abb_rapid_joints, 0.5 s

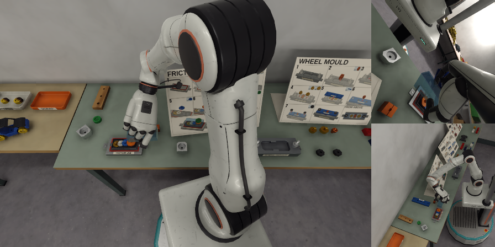R joints -12 18 116 6 94 150, 412 210 885, 10 42 -90, -98 20 -1, 31, tips 23 29 158, 24 99 156, 9 64 89, -15 61 79, -31 60 72. Torso joints 469. Camera 9 137 1523, 53 -16 -83, -28 -96 0
MoveAbsJ [-11.6,17.5,115.6,5.8,93.8,149.7], vmax, fine, tool0;
g_MoveTo 30.6;
Set_thumb [23.1,29.4,158.1];
Set_index [23.9,98.6,155.6];
Set_middle [9.1,63.9,88.6];
Set_ring [-14.7,61.2,79.3];
Set_little [-31.2,59.6,72.1];
Set_torso [469.2];

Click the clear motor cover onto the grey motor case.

MoveAbsJ [-19.3,24.4,110.2,17.9,84.3,159.1], vmax, fine, tool0;
g_MoveTo 15.3;
Set_thumb [24.2,41.9,154.9];
Set_index [25.6,87.6,151.9];
Set_middle [9.1,63.9,88.5];
Set_ring [-14.6,61.0,79.3];
Set_little [-30.4,59.1,72.6];
